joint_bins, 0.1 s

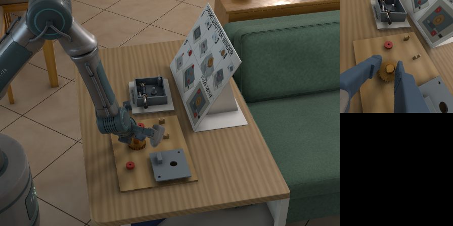R joints -1 37 130 105 36 20, 518 146 50, 34 57 -75, 86 -51 0, 36. Torso joints 244. Base. Camera 442 -1268 1239, 10 78 -61, 99 -13 -2

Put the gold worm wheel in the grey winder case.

128 128 128 128 128 128 103 128 128 128 128
